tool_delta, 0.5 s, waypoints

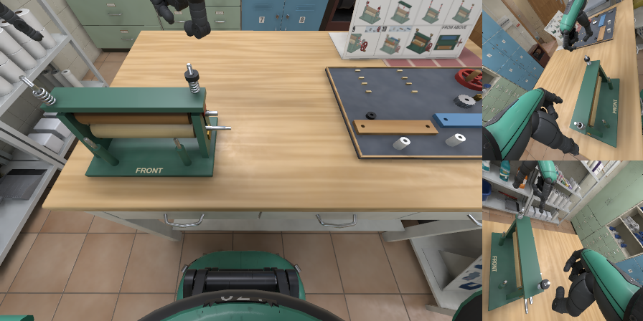R -81 125 282, 4 100 5, -72 -1 70, 18, tips 16 23 107, 17 70 107, 6 43 74, -10 40 66, -22 39 60. L -338 125 253, 3 100 -4, -72 -1 -70, 59, tips 14 4 125, 18 -99 126, 5 -42 87, -10 -41 66, -22 -39 60. Base. Head 0 46. Camera 378, 0 87 50, 100 0 0

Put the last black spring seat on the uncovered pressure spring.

R500500500500502501501t500499500i500500501m500500499r500500500l500500500 L500500500500500500512t500508498i498494498m501499488r500500500l500500500 B500500500
